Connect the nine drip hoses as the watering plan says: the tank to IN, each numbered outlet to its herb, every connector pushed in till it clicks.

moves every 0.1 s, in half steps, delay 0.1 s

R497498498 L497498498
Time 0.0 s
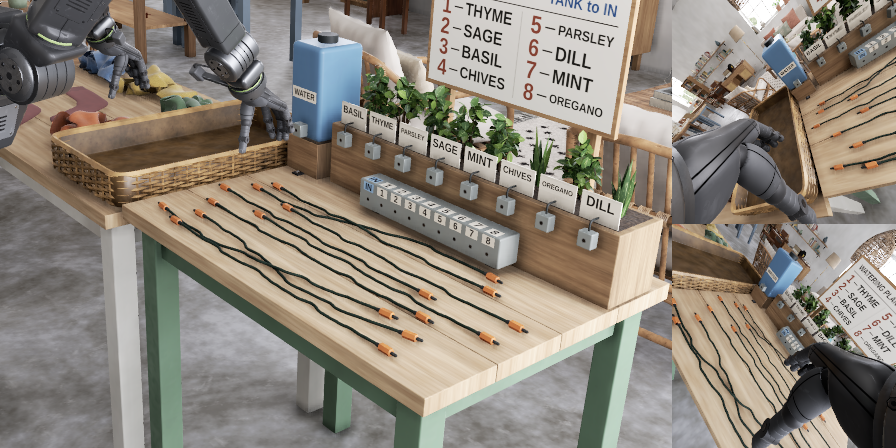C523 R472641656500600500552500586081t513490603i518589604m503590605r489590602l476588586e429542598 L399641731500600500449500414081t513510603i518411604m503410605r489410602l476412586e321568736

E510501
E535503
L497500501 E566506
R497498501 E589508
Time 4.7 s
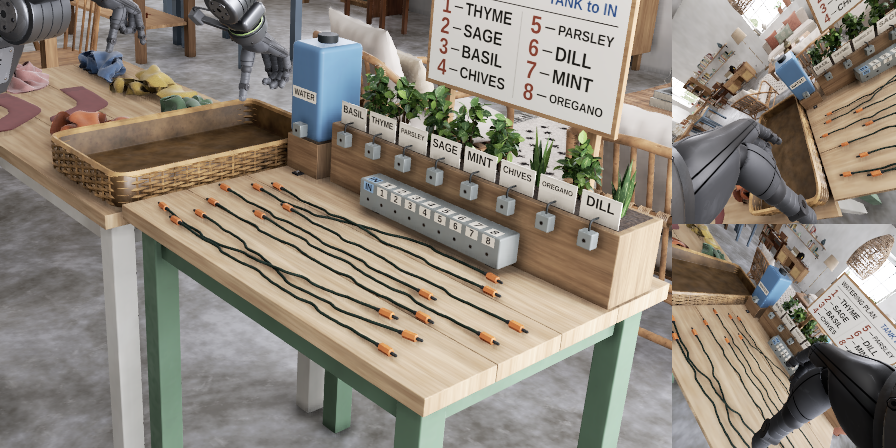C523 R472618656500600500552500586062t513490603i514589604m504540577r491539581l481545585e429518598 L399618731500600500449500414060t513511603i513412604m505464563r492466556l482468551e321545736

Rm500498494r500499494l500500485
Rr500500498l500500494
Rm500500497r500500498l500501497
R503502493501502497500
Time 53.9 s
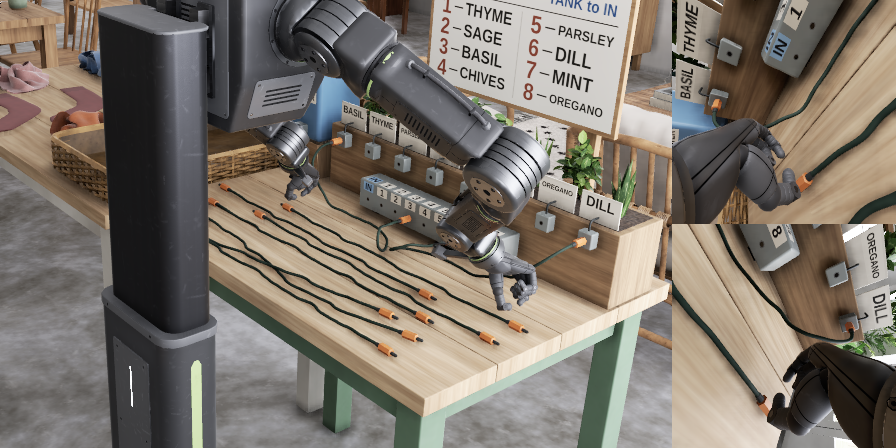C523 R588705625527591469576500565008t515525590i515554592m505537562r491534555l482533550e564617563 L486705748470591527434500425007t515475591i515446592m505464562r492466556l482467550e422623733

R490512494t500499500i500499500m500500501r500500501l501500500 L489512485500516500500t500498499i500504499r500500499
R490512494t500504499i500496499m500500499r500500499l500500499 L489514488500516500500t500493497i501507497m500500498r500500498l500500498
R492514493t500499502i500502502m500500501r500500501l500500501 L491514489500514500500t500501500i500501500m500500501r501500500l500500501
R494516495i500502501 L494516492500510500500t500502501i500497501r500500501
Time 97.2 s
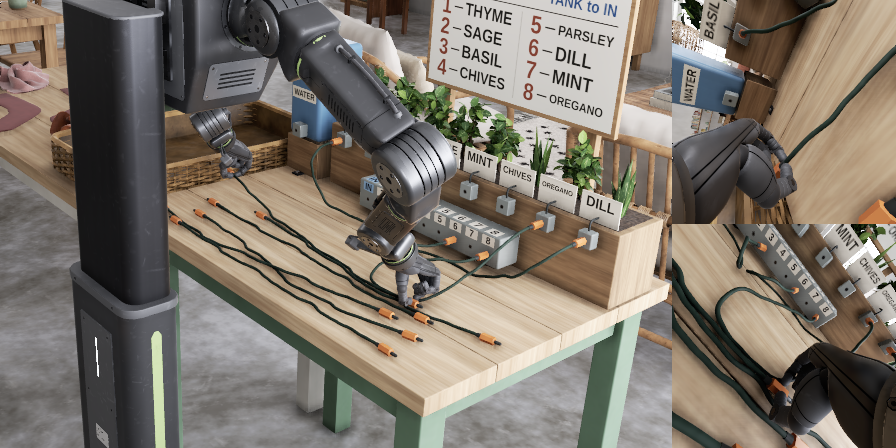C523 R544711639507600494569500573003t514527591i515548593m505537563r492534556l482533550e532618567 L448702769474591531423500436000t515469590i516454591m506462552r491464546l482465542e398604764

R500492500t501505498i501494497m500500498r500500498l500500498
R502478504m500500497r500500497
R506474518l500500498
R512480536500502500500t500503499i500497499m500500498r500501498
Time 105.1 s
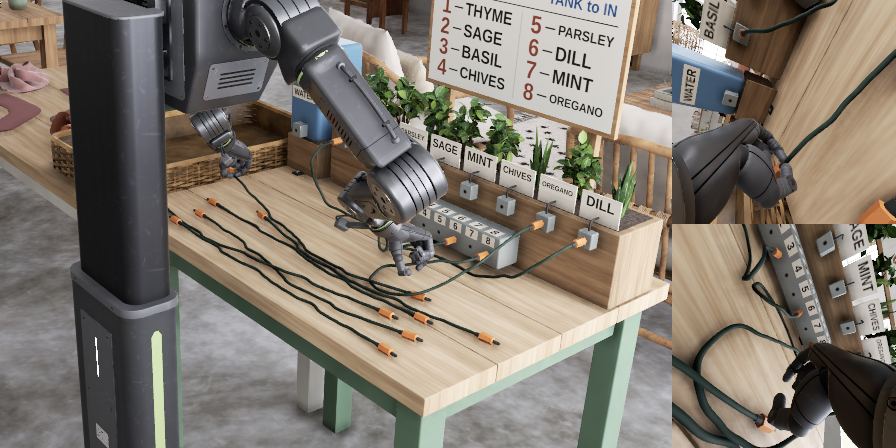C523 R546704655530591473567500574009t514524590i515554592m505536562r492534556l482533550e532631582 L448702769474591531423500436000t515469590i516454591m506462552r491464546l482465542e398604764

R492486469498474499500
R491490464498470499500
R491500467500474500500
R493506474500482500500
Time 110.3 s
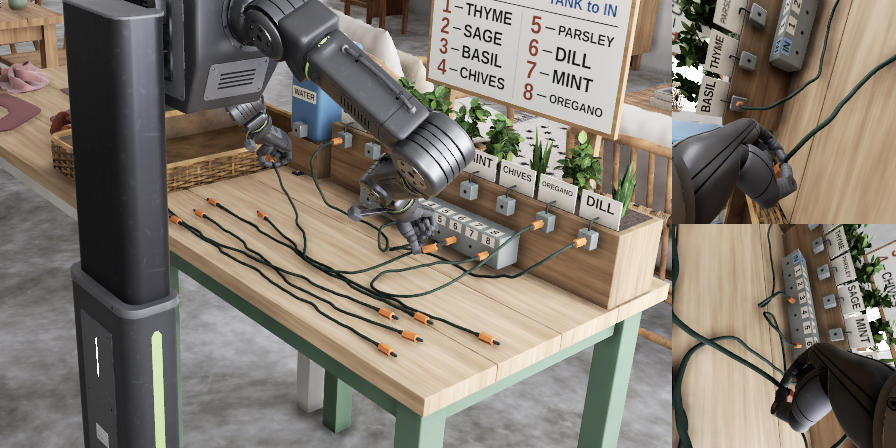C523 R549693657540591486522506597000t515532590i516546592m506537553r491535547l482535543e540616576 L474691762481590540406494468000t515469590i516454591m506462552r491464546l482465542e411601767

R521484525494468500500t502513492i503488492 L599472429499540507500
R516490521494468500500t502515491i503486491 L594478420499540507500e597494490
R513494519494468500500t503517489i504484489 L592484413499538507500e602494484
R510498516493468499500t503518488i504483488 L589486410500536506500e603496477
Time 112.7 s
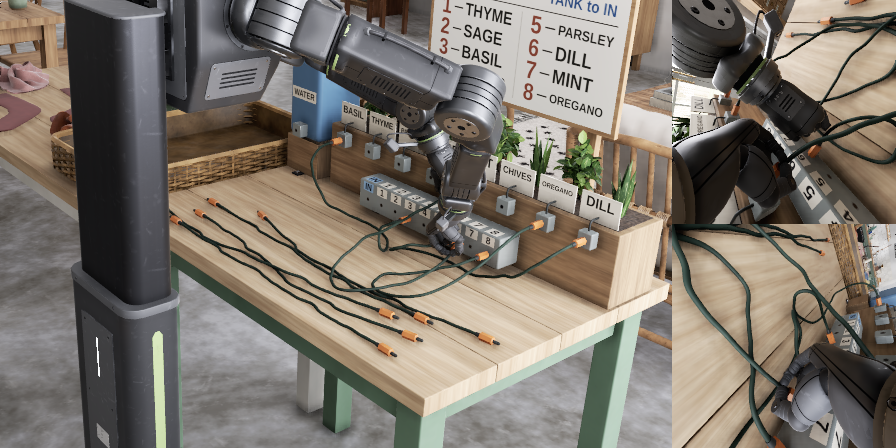C523 R566705679544590506438526574000t515533590i516546592m506537553r491536547l482535543e555607608 L563682697513590543438474574000t514468590i516454591m506462553r491464546l482465542e480609722

Lt502489494i502511494m500499499l500499500
Li502510494
Lt502489494
Ll500501500
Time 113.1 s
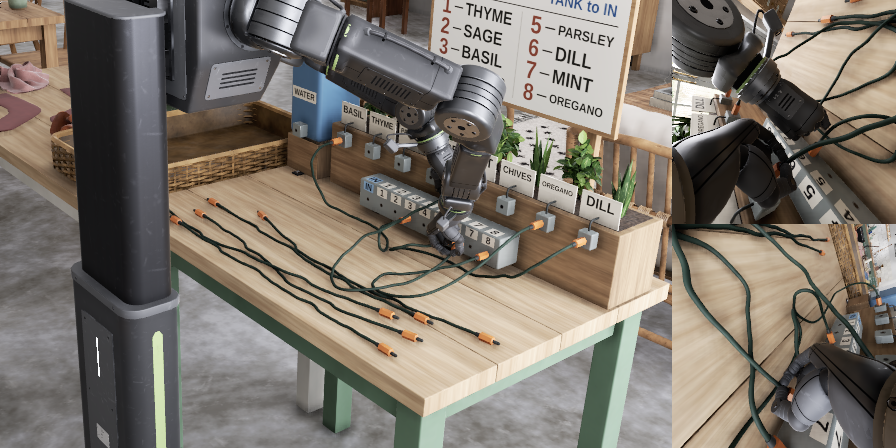C523 R566705679544590506438526574000t515533590i516546592m506537553r491536547l482535543e555607609 L564682697514590542438475574000t514468590i516454592m506462552r491464546l481464542e480609723

hold
R497500500499502502500 L496498502497498503500
R500506500492510509500 L498502506494490510500e504512480
R503512500487516515500 L498506509489484517500
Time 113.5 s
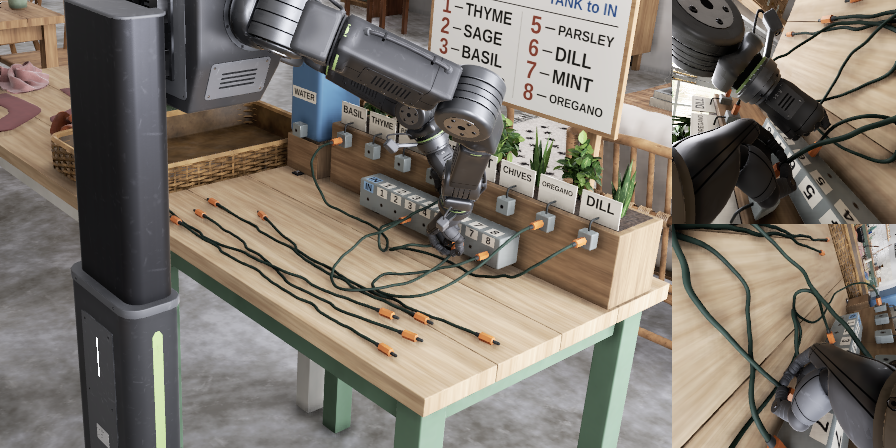C523 R566705679544590506438526574000t515533590i516546592m506537553r491536547l482535543e555607609 L563682697513590542437475574000t514468590i516454592m506461552r491464546l481465542e480609723

R504512501487518515500 L495508509487484515500i502511494m500501501r500500501
R503508503491514511500 L496506507490488512500t502487493i502512493
R502502504 L498502506t502489494i502510494
R502498504 L500498506
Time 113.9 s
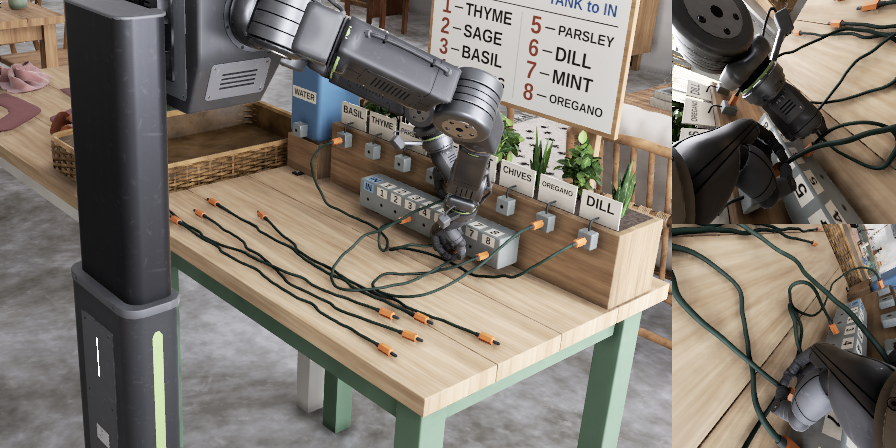C523 R567707679535593495443526578000t515533590i516546592m506537553r491536547l482535543e555608612 L563684698501593536434473570000t514468590i517454592m506462553r491464547l481465542e481611719

R505498507 L503496505
R506496508 L505496507
R505492509 L508494506
R504490508 L506492505
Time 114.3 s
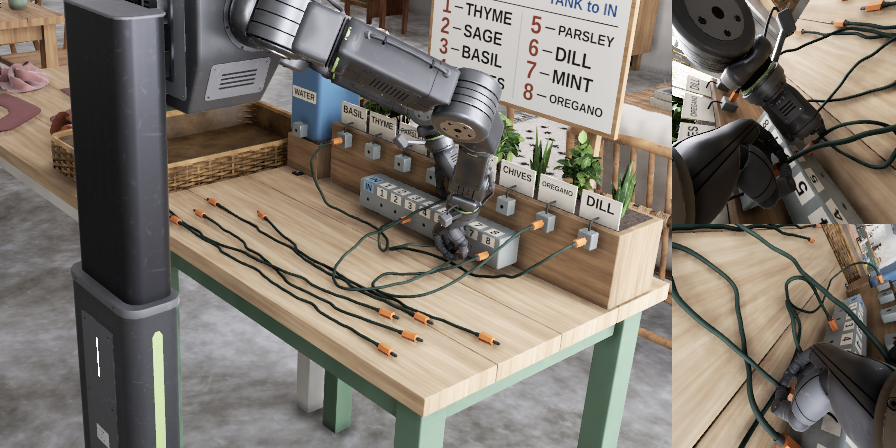C523 R568707680535594494443526578000t515533590i516546592m506537553r491536547l482535543e555609613 L564684699499593536433473569000t514468590i516454592m506462553r491464547l481465542e482611716

R504490508 Lt502487493i502512493
Lt503485491i503514491
Lt503483489i503516489
Lt503481487i503518487
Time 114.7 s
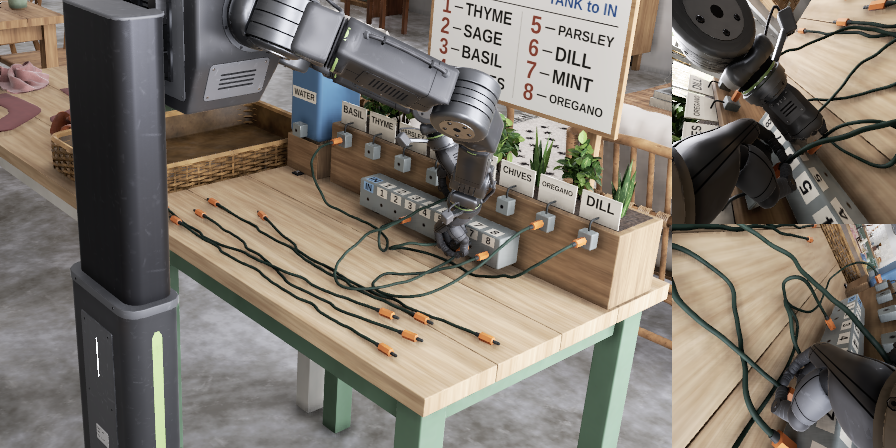C523 R569706680535594494443526578000t515533590i516546592m506537553r491536547l482535543e555609614 L565683700500593536433473569000t514468590i516454592m506462553r491464547l481465542e483611714

Lt504479486i504519485
R499496504 Lt504478485i504520484
R493496499
R488496495i504479483
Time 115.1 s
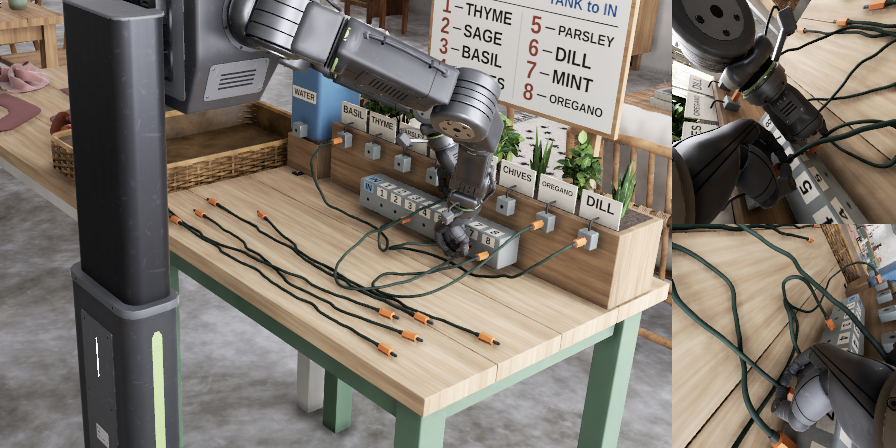C523 R569706680535594494443526578000t515533590i516546592m506537553r491536547l482535543e555609614 L565683700500593536433473569000t514468590i516454592m506462553r491464547l481465542e483611714

R485498490
R485498490t502518488i503483488m500501499r500501499
Rt502516489i503484489
R494498498499500502500
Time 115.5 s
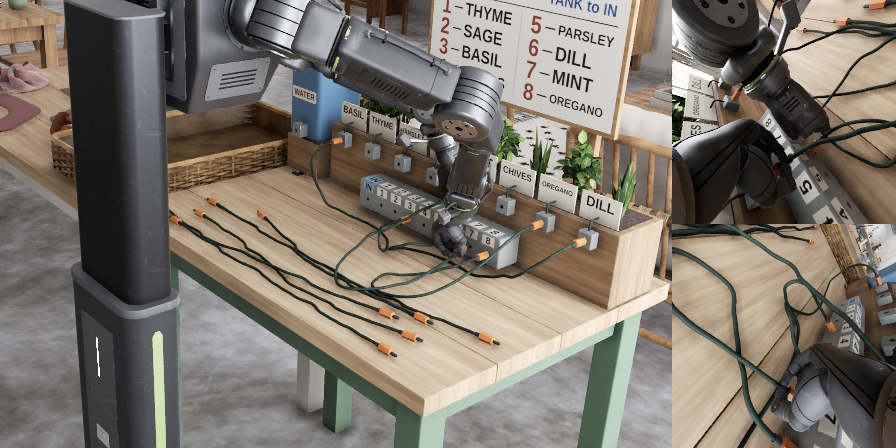C523 R567706679535594494444526578000t515533591i516546592m506538553r491536547l482535543e555608612 L565683700500593536433473569000t514468590i516454592m506462553r491464547l481465542e483611715

hold
hold
hold
R499504502500502500500
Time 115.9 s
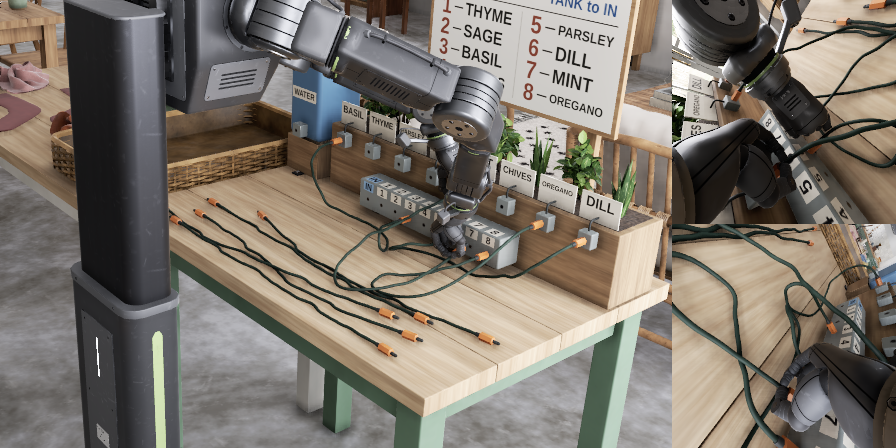C523 R567706679534594494443526578000t515533591i516546592m506538552r491537547l482535543e555608612 L565683700500593536433473569000t514468590i516454592m506462553r491464547l481465542e483611715

R500510503
R502512504501504498500
R502510504500504497500
hold
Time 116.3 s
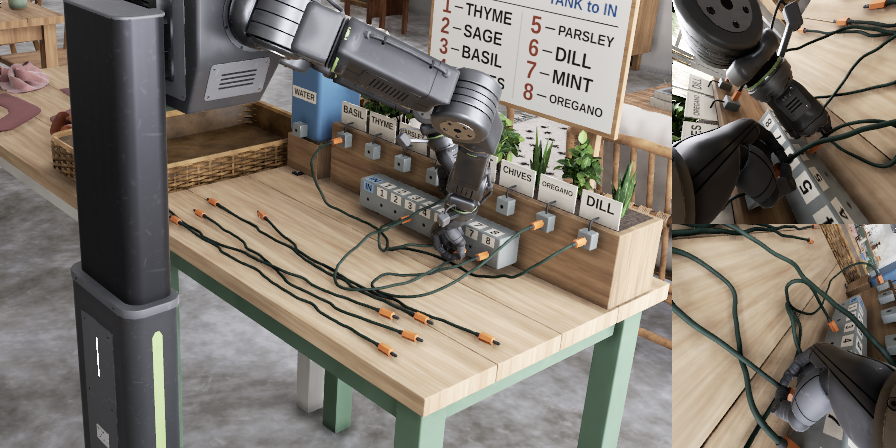C523 R567708679534594494444526579000t515533591i516546592m506538552r491537547l482535543e555609613 L565683700500593536433473569000t514468590i516454592m506462553r491464547l481465542e483611715

hold
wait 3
R497498503
hold
hold
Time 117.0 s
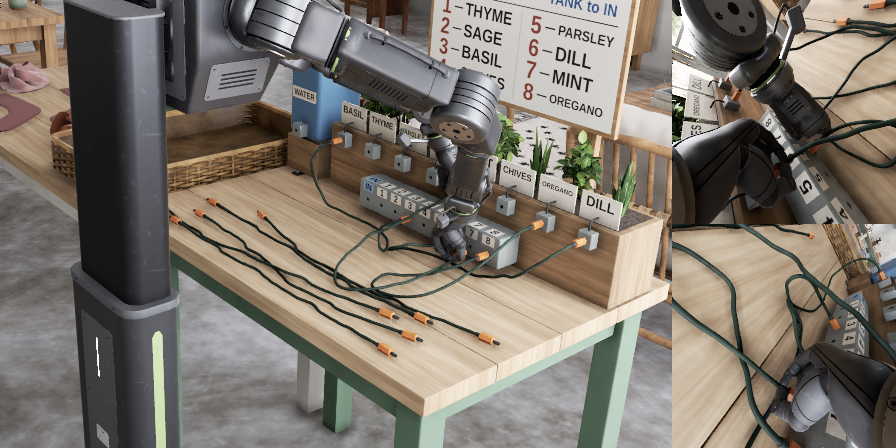C523 R567708680535594493445526580000t515533591i516546592m506538552r491537547l482535543e554610613 L565683700500593536433473569000t514468590i516454592m506462553r491464547l481465542e483611714

Rt502518488i503483488
Rt503520487i504481486m500500501
Rt503521485i504480484
hold
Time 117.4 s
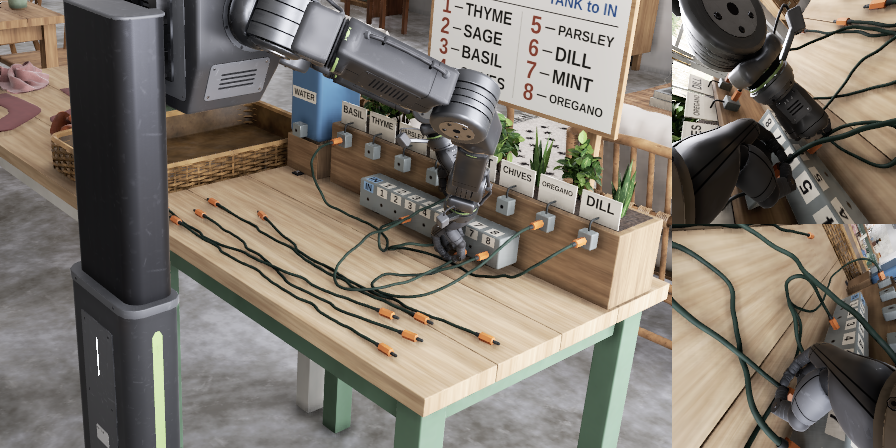C523 R567708680535594493445526580000t515533591i516546592m506538552r491537547l482535543e554610614 L565683700500593536433473569000t514468590i516454592m506462553r491464547l481465542e483611714

Rt504522483i505479483
R497498500500502500500
hold
R497498500500502500500
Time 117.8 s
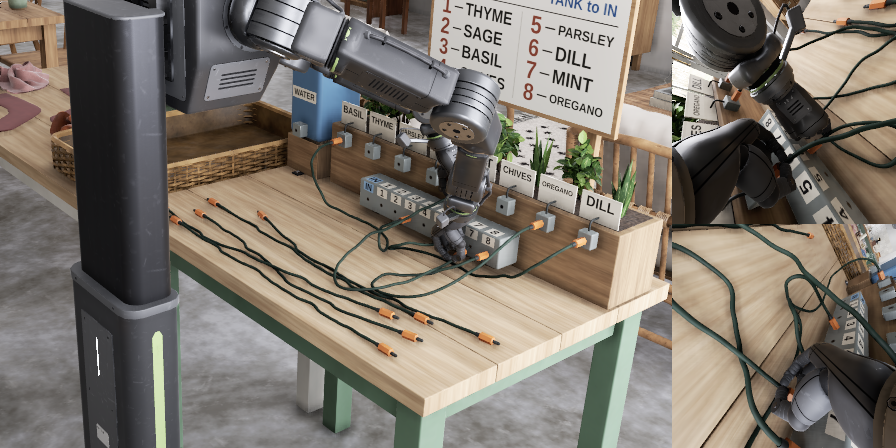C523 R567708680535594493446526580000t515533591i516546592m506538553r491537547l482535543e554609614 L565683700500593536433473569000t514468590i516454592m506462553r491464547l481465542e483611714

R499498502500502500500
hold
R502500504
R502500507
R505496509
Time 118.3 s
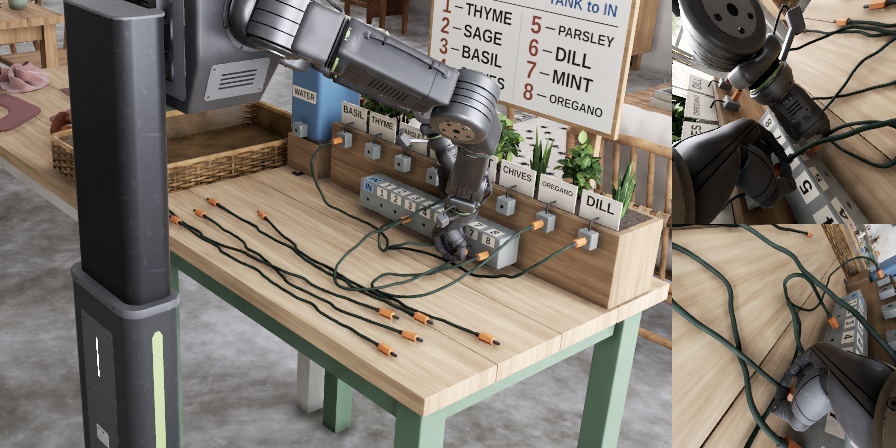C523 R568708680534594493446526580000t515533591i516546592m506538553r491537547l482535543e554610614 L565683700500593536433473569000t514468590i516454592m506462553r491464547l481465542e483611715

R506488508e504492511
R506486508
hold
hold
